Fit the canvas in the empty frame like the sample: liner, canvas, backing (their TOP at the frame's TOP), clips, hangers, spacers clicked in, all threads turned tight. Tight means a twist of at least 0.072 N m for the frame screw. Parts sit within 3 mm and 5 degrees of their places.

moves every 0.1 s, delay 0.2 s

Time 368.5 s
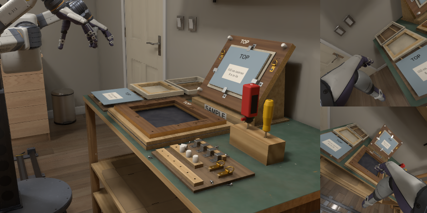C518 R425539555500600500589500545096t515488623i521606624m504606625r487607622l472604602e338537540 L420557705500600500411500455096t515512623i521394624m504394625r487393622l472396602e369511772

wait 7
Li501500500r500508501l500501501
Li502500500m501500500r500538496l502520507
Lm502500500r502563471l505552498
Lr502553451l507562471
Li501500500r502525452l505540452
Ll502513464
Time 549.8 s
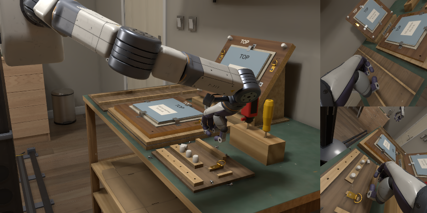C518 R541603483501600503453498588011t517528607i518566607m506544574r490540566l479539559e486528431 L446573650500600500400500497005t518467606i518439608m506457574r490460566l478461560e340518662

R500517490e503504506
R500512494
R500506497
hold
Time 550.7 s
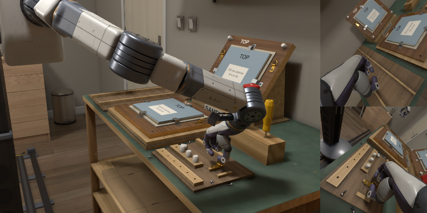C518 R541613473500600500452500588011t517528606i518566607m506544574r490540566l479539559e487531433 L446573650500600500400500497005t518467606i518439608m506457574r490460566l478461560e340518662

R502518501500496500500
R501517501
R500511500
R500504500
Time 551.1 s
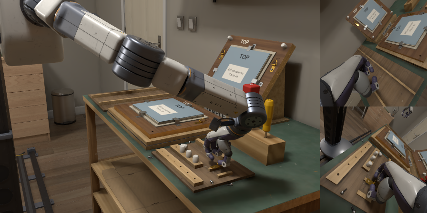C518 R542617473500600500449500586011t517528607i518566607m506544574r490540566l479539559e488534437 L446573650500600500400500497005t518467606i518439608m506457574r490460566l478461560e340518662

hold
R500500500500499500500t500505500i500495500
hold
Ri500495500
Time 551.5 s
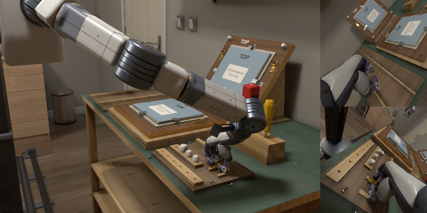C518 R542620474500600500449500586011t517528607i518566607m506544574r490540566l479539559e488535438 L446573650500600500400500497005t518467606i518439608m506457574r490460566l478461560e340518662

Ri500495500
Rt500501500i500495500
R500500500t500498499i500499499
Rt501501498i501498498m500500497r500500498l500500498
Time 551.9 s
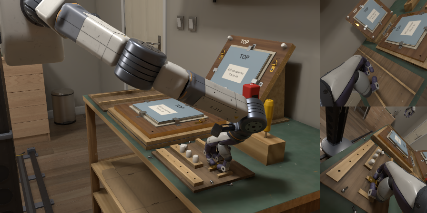C518 R542620474500600500448500585004t517533607i518560608m507544574r490540566l479539559e489535439 L446573650500600500400500497005t518467606i518439608m506457574r490460566l478461560e340518662

Rr500500497
Rt500503499i500496499m500500497l501500497
Ri500496499m500500497r500500497
Rm500500497r500500497l501501498
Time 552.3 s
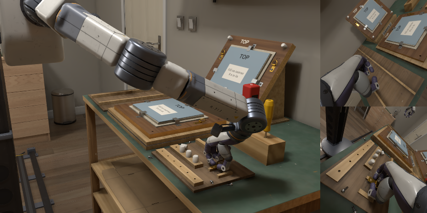C518 R542620474500600500448500585004t518532606i519559607m507544572r491540564l479539558e489535439 L446573650500600500400500497005t518467606i518439608m506457574r490460566l478461560e340518662

Rm500500497l500500498
Rm500500497r500500497l500500498
hold
Rm500500497r499501498l500501498
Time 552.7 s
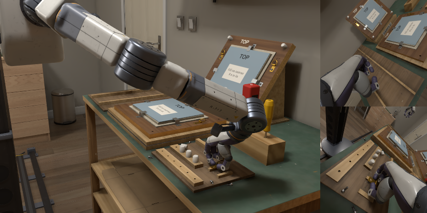C518 R542620474500600500448500585003t518533606i518559608m507544569r491540561l479540556e489535439 L446573650500600500400500497005t518467606i518439608m506457574r490460566l478461560e340518662

hold
hold
R500498500m500501499r500502499l500501499
R500492501
R500478502
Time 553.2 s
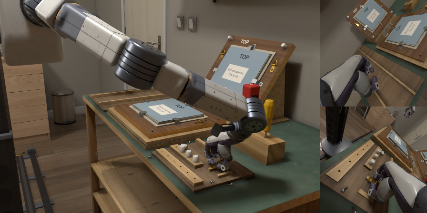C518 R542620474500600500448500585003t518533606i518559608m507544565r490541558l479541553e489535439 L446573650500600500400500497005t518467606i518439608m506457574r490460566l478461560e340518662

R499465505
R497460509
R495462516500501499500
R491475532500501498500e498486491
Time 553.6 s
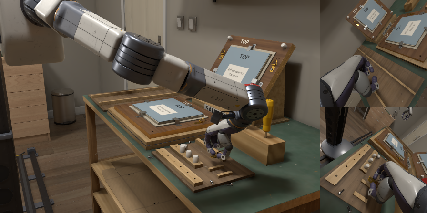C518 R541610475500600500448500585004t518533606i518559608m507545564r490542557l478541552e487531435 L446573650500600500400500497005t518467606i518439608m506457574r490460566l478461560e340518662

R487488549500501496500
R484497560500502496500
R483499563500502495500
R482500563500502495500
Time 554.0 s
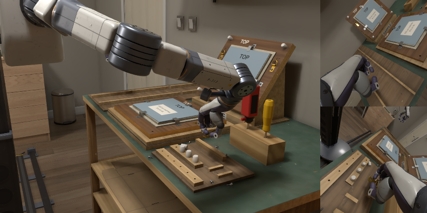C518 R537601490504600500449503586004t518533606i518559608m507545564r490542557l478541552e486526431 L446573650500600500400500497005t518467606i518439608m506457574r490460566l478461560e340519662

R481500563500502495500e511507517
R482500564500502495500e514508523
R483500563500502495500e515510527
R482501564500502495500e515512532
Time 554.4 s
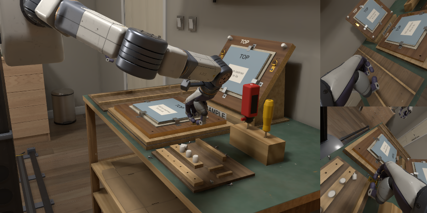C518 R531601514510599499452506587004t518533606i518559608m507545564r490542557l478541552e490529436 L446573650500600500400500497005t518467606i518439608m506457574r490460566l478461560e340519662

R482500563500502495500e515512536
R482500562500502495500e515512540
R482500563500501495500e514512544
R482500564500501496500e512512549
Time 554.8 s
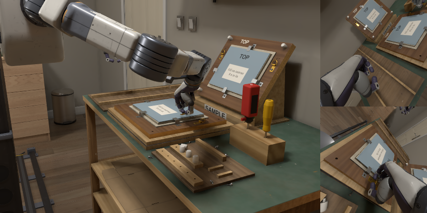C518 R522601543518598498455510589004t518533606i518559608m507545564r490542557l478541552e496533449 L446573650500600500400500497005t518467606i518439608m506457574r490460566l478461560e340518662

R483500563499502496500e510509551
R482500563499502495500
R482500562500502495500
R482500563500502495500
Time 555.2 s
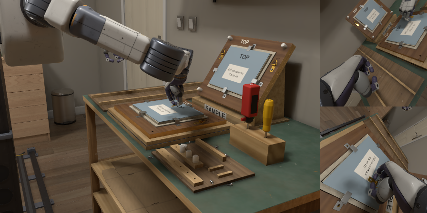C518 R515601570524597496458514589004t518533606i518559608m507545564r490542557l478541552e501538470 L446573650500600500400500497005t518467606i518439608m506457574r490460566l478461560e340519662

R482500563500502495500
R482500563500501495500t499502499i501495497
R482501562500501495500e487498562
R485505555499501496500
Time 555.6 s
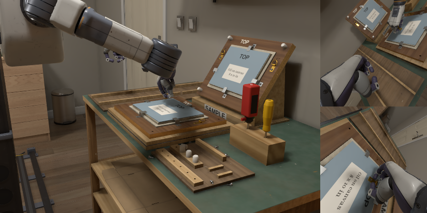C518 R508601596530595495461518591004t518533606i518559608m507545564r490542557l478541552e501541494 L446573650500600500400500497005t518467606i518439608m506457574r490460566l478461560e340519662

R487511546500501496500
R491517532500501497500
R494519520
R498516510
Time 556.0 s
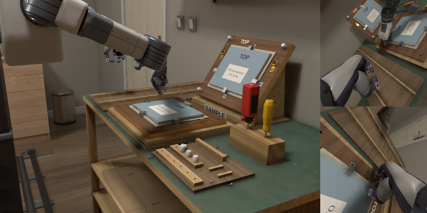C518 R501604618536593493464521591004t518533606i518559608m507545564r490542557l478541552e494541518 L446573650500600500400500497005t518467606i518439608m506457574r490460566l478461560e340519662

R499511506
R500505503
R499502501500500499500
hold
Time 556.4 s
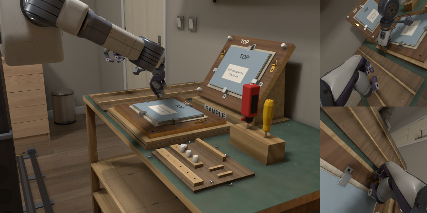C518 R500609623536593493464521591004t518533606i518559608m507545564r490542557l478541552e488543525 L446573650500600500400500497005t518467606i518439608m506457574r490460566l478461560e340518662

hold
hold
R500501500499497500500
R499502500498495499500
R499503500498496499500
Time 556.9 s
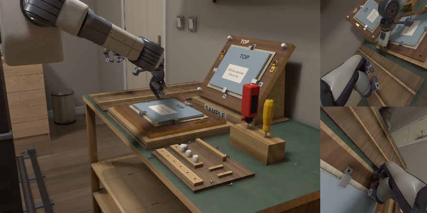C518 R500610623537593493464521591004t518533606i518559608m507545564r490542557l478541552e488543526 L446573650500600500400500497005t518467606i518439608m506457574r490460566l478461560e340518662

R499503500
R498503500499500501500
R498502500499500502500
hold
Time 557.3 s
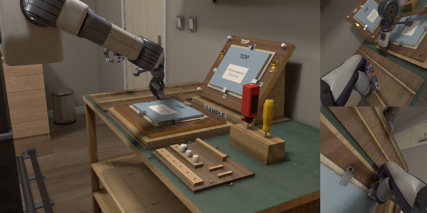C518 R500611623538592492460524589004t518533606i518559608m507545564r490542557l478541552e488543527 L446573650500600500400500497005t518467606i518439608m506457574r490460566l478461560e340518662

hold
hold
hold
hold
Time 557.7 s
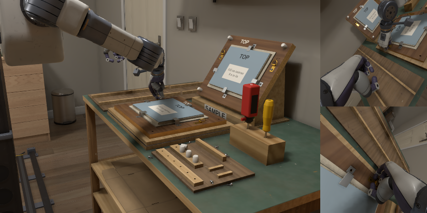C518 R499611623537593492460524588004t518533607i518559608m507545564r490542557l478541552e487543527 L446573650500600500400500497005t518467606i518439608m506457574r490460566l478461560e340518662

Rt499501499i500498499
Rt500499500i500499500
Rt500498500i500502500
Rt500496501i499504500
Rt500496500
Rt500498500
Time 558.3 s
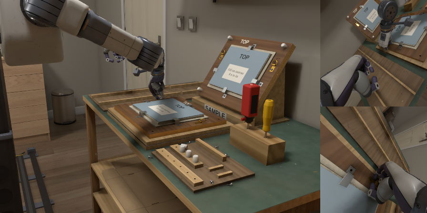C518 R499611623537593492460524588005t517531607i518560608m507545564r490542557l478541552e487543527 L446573650500600500400500497005t518467606i518439608m506457574r490460566l478461560e340518662

Ri500503500
R500500501t500501500
R500497501
R499492501
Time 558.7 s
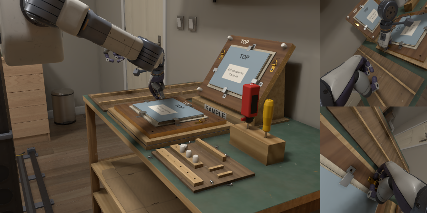C518 R499611623537593492460524588010t517529607i518563607m507545564r490542557l478541552e487543527 L446573650500600500400500497005t518467606i518439608m506457574r490460566l478461560e340518662

R500485501m500499503r500500502l500499502
R502478501m500499506r500499504
R503476501m500499507l501498503
R502481500m500500506l501498503
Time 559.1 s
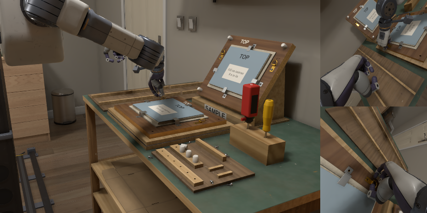C518 R499607623537593492460524588010t517529607i518564607m507544566r490542558l478541553e488542527 L446573650500600500400500497005t518467606i518439608m506457574r490460566l478461560e340518662

R501488500r500500502l501499503
R501495500m500500502r500500502l500499503
Rr500500502l500500502
Rm500500501r500500502l500500502
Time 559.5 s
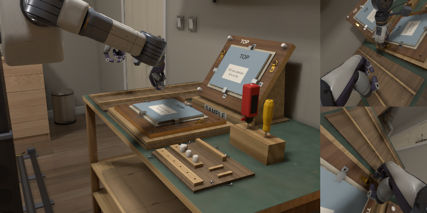C518 R500600623537593492460524588009t517529607i518564607m507544573r490541562l479539557e490539526 L446573650500600500400500497005t518467606i518439608m506457574r490460566l478461560e340518662

Rr500500502
hold
Rr500499501
Rr500499501
hold
R500498500
R500495500
R500495500
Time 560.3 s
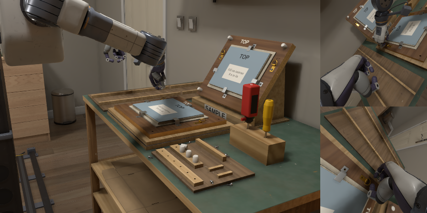C518 R500600623537593492460524588009t517529607i518564607m507544574r490540566l479539559e490538526 L446573650500600500400500497005t518467606i518439608m506457574r490460566l478461560e340518662

R500497500
hold
hold
hold
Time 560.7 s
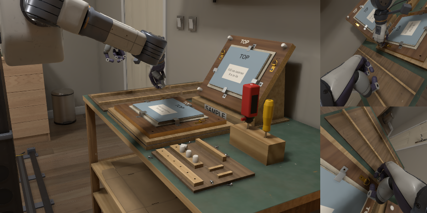C518 R500598623537593492460524588009t517529607i518564607m507544574r490540566l479539559e491538526 L446573650500600500400500497005t518467606i518439608m506457574r490460566l478461560e340518662

Rt500499501i499501503
Rt501493508i498509511
Rt501479517i497525517
Rt499468516i498533513
Rt500468507i500526505
Rt497480500i501515499
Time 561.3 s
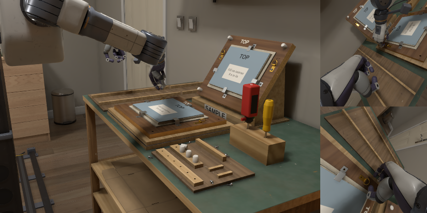C518 R500598623537593492460524588024t518521616i515576620m507544574r490540566l479539559e491538526 L446573650500600500400500497005t518467606i518439608m506457574r490460566l478461560e340518662

Rt498490498
Ri500503499
hold
R501500494500505500500t499511501i499488501e505498494
